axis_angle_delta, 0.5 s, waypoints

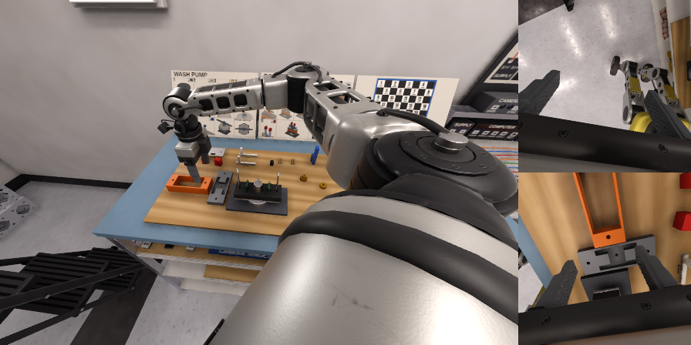R 487 -256 119, -1 0 -100, 55 -84 0, 76. L 288 365 387, 0 0 -100, 0 -100 0, 110. Base. Head -51 45. Camera 92 -63 499, 45 -55 -70, -77 -63 0

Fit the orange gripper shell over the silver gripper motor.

right position: 6.0 2.9 -4.1; rotation: -0.08 -0.99 0.08 0.5
left position: 0.0 0.0 0.0; rotation: -0.78 0.62 0.02 0.1
